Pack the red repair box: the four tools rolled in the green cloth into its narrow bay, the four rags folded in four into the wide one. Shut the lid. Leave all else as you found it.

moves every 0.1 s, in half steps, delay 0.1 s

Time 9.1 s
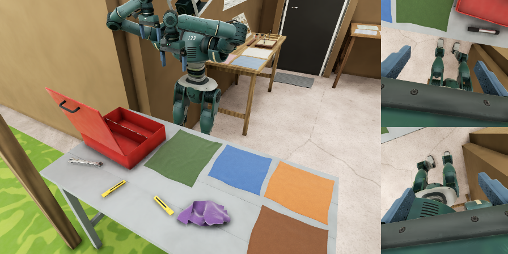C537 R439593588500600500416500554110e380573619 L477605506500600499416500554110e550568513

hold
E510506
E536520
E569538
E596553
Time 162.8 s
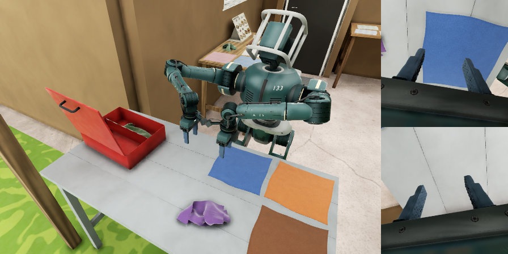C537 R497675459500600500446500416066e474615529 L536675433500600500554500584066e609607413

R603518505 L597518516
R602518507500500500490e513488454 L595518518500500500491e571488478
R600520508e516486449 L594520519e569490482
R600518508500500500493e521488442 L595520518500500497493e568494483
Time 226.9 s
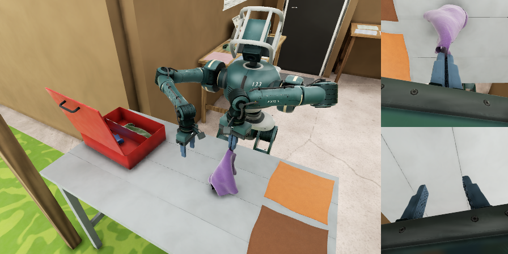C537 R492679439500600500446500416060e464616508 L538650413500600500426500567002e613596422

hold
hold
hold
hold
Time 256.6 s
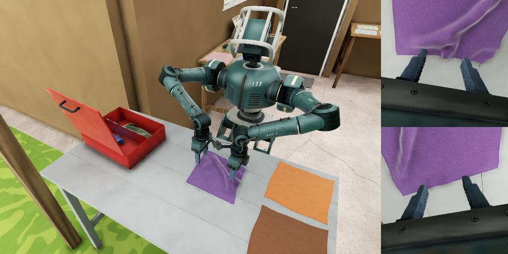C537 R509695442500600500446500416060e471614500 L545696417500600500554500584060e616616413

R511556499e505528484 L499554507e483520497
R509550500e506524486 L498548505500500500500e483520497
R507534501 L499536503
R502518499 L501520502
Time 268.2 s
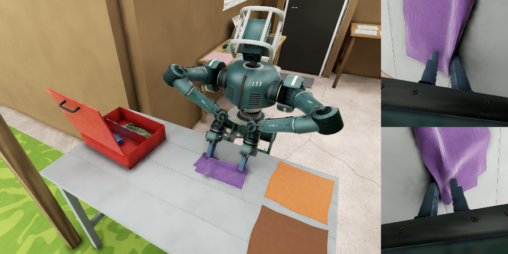C537 R520703458476589462452455425022e477608497 L557703434476589462548545575021e620616413

R513464516514506488500 L514464515515500490500
R512466510513514486505 L516464510517500489505
R511474495511530486500 L519468497515500490500
R511482481507542487504e510496493 L520474486512500494504e546478510
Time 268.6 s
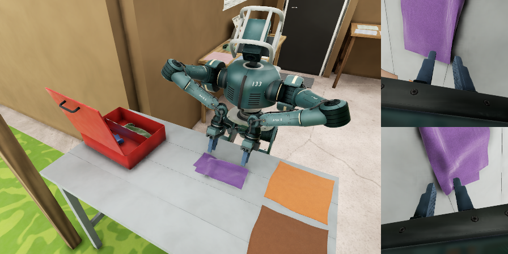C537 R522696460481594473439467428031e475604501 L561696436483595472551532580030e627610415

R511488474505548488500e515500486 L522478477511500495500
R510488472503550487504e513504486 L523480475511500495505
R508490471503550487500 L521482476511500495500
R508492471503550487504 L521482476510500493504
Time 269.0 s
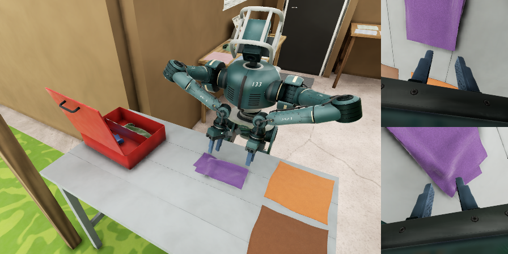C537 R524693454482597483415476454039e478605498 L566691431487597480552524582039e637608417

R508492471501550488500 L521482476508500494500
R510490472501550488505 L519482477508500494504
R510490472503550487500 L521482476510500493500
R510490470503550487504e512504487 L521482476510500493504
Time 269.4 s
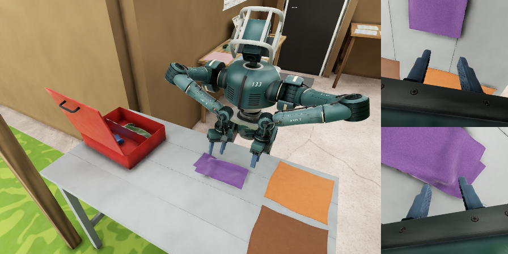C537 R526691448486599491402485488048e480607495 L570688426492599487553515583047e644608419

R510490470503550487500e512506487 L521482476509500495500
R510490470503550487504e511504490 L522482477509500495504
R510492470503550487500 L524482477510500493500
R510490470501548488504 L521482476508500494505
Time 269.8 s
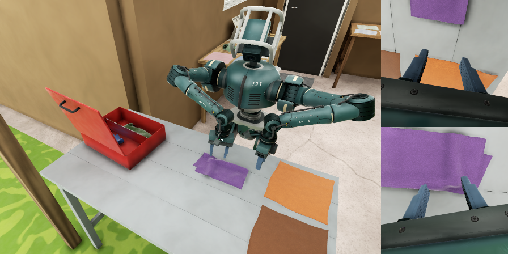C537 R528689441493600498403494525056e482609492 L575684421496600495554507584055e650609420

R511490469501548488500 L521482476508500494500
R510490472501546488500 L520482478508500494500
R507494483501530493500 L512488485
L504496494502500499500e499492503
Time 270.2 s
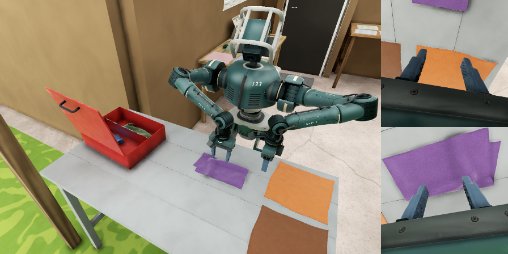C537 R530687436500600500416500554060e484610490 L579680417500600500554500584060e652610421

Le496492502
hold
R496502500500500500487
R477512498
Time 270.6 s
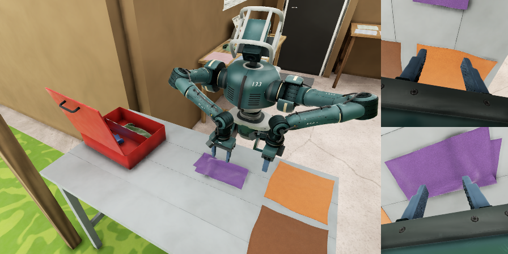C537 R530687436500600500416500554060e484610490 L579680417500600500554500584060e652609422

R455524496500500500473
R446530496
R445532497500500500478e479514511
R445530497
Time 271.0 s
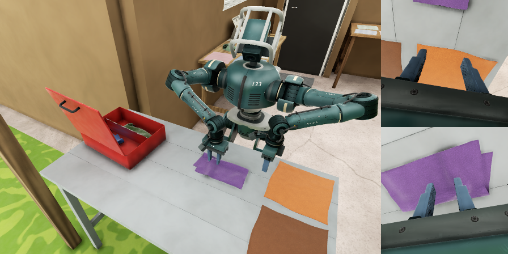C537 R519693435500600500416500554024e479614493 L579680417500600500554500584060e652609422

R445528497500500500484
R445530497
R446530496500500500489
R458528497
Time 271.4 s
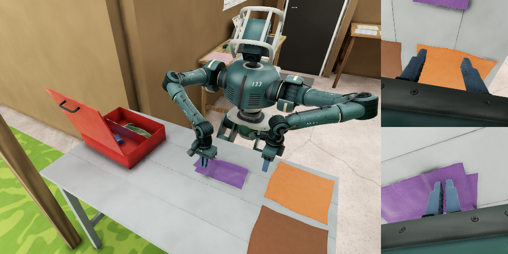C537 R508700435500600500416500554000e474618496 L579680417500600500554500584060e652609422

R471524497
R486520498
R494516501
R498514501
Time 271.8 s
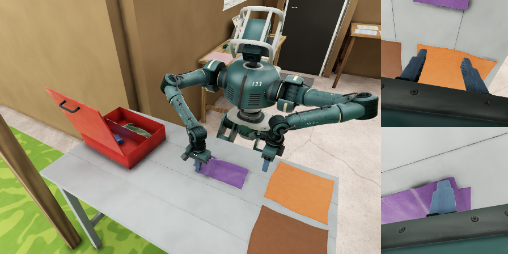C537 R504704434500600500416500554000e472621496 L579680417500600500554500584060e652609422

R500514500
R502516499
R502514499
R500508500
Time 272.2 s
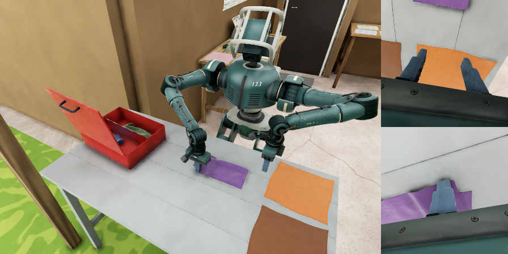C537 R504707434500600500416500554000e473623496 L579680417500600500554500584060e652609422

hold
hold
R499500507
R497500513
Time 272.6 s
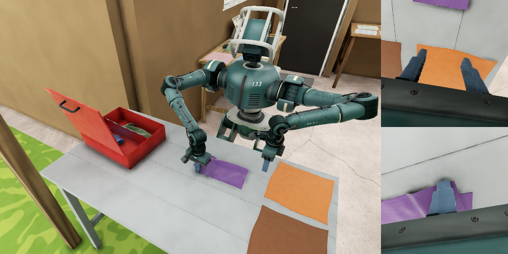C537 R504708435500600500416500554000e472623496 L579680417500600500554500584060e652609422

R498500514
R498500514e495492507
R497500515e496488506
R497500517e493494508
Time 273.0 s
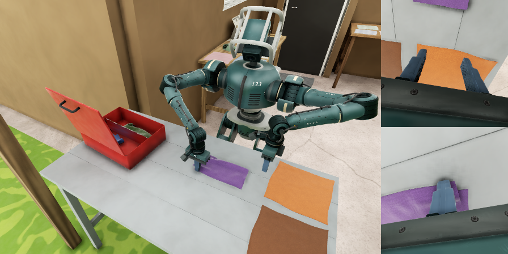C537 R503708438500600500416500554000e471621498 L579680417500600500554500584060e652609422

R498500514e493496508
R498498514
R498484510
R500470504500500500510
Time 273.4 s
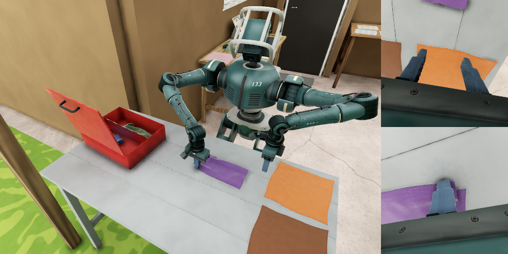C537 R503706441500600500416500554000e469620500 L579680417500600500554500584060e652609422

R508462498500500500507
R517462498500500500518
R537466497
R555472497500500500523
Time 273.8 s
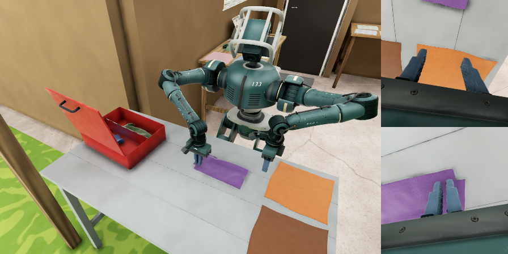C537 R507699441500600500416500554017e470616500 L579680417500600500554500584060e652609422

R563474495e532480475
R564476494500500500520e536480473
R564476494
R563476495500500500520
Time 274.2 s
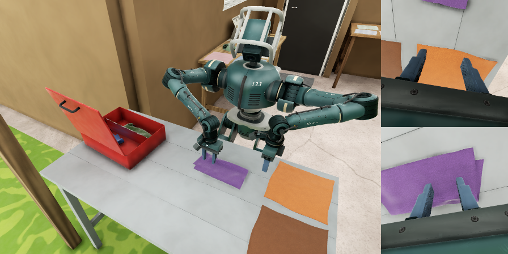C537 R521693439500600500416500554046e477612495 L579680417500600500554500584060e652609422

R563476495
R558478495
R537486497
hold
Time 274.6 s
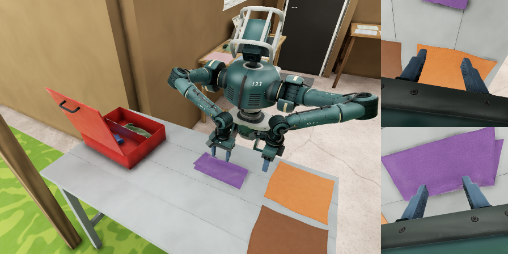C537 R532689438500600500416500554060e483610491 L579680417500600500554500584060e652609422

hold
hold
R499524498
R499546498500502500500e505520488
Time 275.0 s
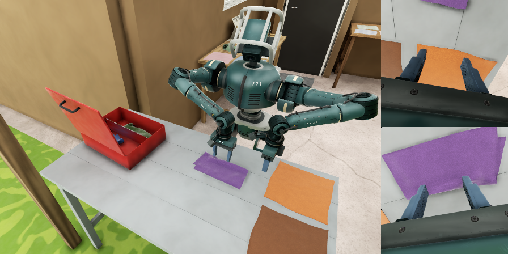C537 R532690438500600500416500554060e483611490 L579680417500600500554500584060e652609422

R499558498500504500500e507524487
R499556498500504500500e505526488
R497550499e503526489
R499542498500502500500
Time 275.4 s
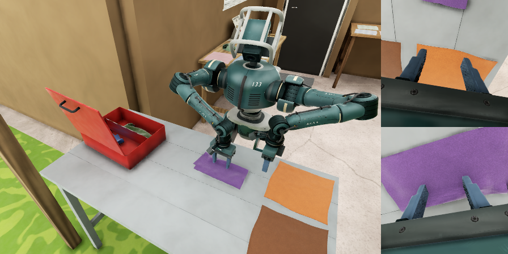C537 R532702438500600500417500556060e485617488 L579680417500600500554500584060e652609422

R500528500
R500516500
R500512500
R500512500
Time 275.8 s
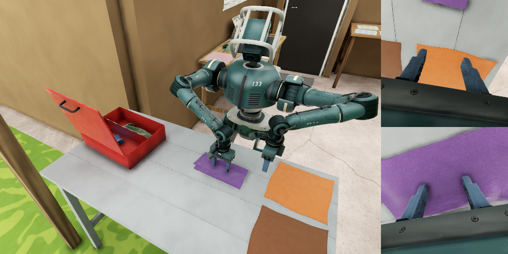C537 R532707438500600500418500557060e485619487 L579680417500600500554500584060e652609422

hold
hold
R498502501500500500495
hold
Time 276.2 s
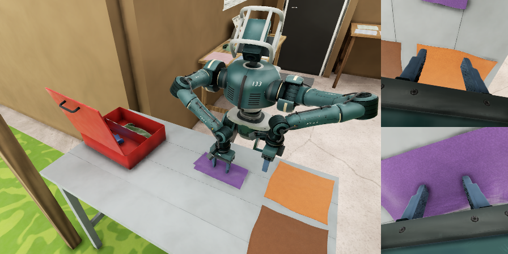C537 R532707438500600500418500557055e485620487 L579680417500600500554500584060e652609422

hold
hold
R500502500500500500496
hold
hold
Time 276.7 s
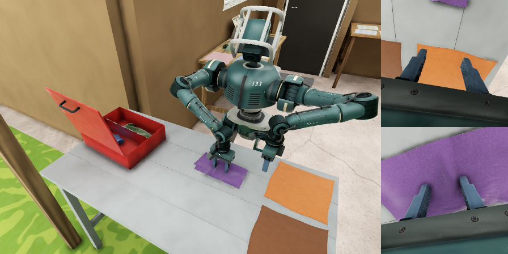C537 R532707438500600500418500557051e485620487 L579680417500600500554500584060e652609422

hold
R500502500500500500496
hold
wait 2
R500502500500500500495
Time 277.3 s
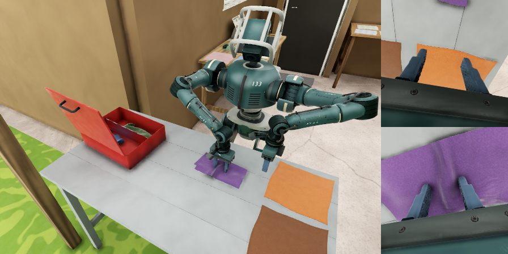C537 R532707438500600500418500557048e485620487 L579680417500600500554500584060e652609422

hold
hold
hold
R500502500500500500497
hold
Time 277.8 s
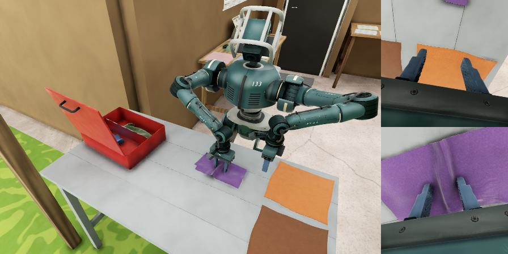C537 R532707438500600500418500557040e485620487 L579680417500600500554500584060e652609422

R500502500500500500490
R500502500502500499490
hold
R500502500500500500503
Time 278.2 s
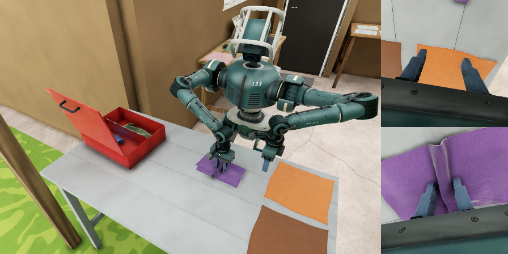C537 R532707438500600500418500557030e485620487 L579680417500600500554500584060e652609422

hold
R498502501500500500490
R498502501500500500490
hold
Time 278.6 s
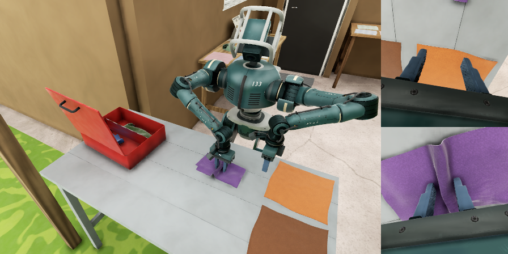C537 R532707438500600500418500557024e485620487 L579680417500600500554500584060e652609422

hold
R500502500500500500493
hold
hold
hold
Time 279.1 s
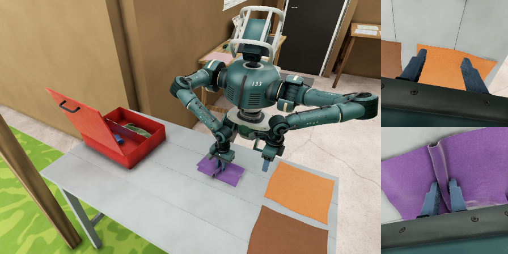C537 R532707438500600500418500557016e485620487 L579680417500600500554500584060e652609422

R500502500501500502492
R500502500501500502492
R500502500500500500495
R500502500500500500495
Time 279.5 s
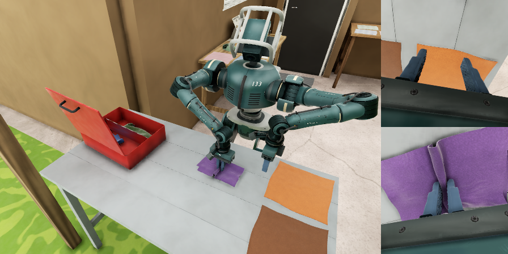C537 R531707438499600500418499557011e485620487 L579680417500600500554500584060e652609422

R500502500500500500495
hold
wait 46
E492500
E468503
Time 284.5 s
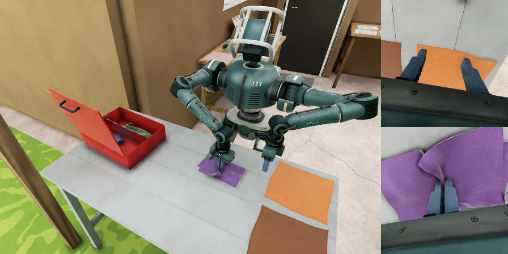C537 R531707438499600500418500557004e485620487 L579680417500600500554500584060e652609422

E436506
E408509
E398510
E409509
